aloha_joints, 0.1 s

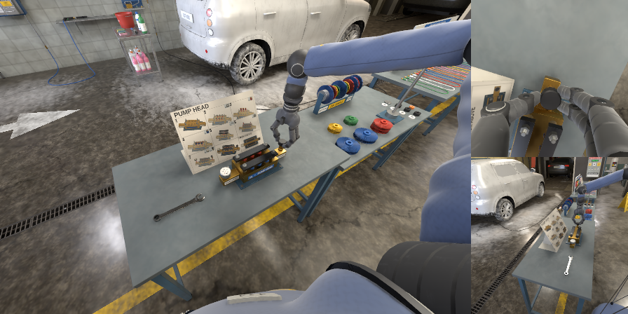R joints 112 55 -124 107 -72 7 -70, 721 -420 108, 0 0 -100, -87 -49 0, 27, tips 0 -26 176, 15 23 178, -15 25 178. Torso joints 720. Base. Head -15 46. Camera 134 -29 696, 67 -17 -73, -26 -97 0
[1.961, 0.954, -2.167, 1.860, -1.250, 0.128, -1.222, 0.18, 0.000, -0.026, 0.176, 0.015, 0.023, 0.178, -0.015, 0.025, 0.178, 0.720, 0.000, 0.000, 0.000, -0.261, 0.805]

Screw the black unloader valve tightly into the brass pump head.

[1.962, 0.955, -2.166, 1.862, -1.252, 0.129, -0.808, 0.08, 0.000, -0.011, 0.171, 0.015, 0.012, 0.174, -0.015, 0.012, 0.174, 0.719, 0.000, 0.000, 0.000, -0.261, 0.805]
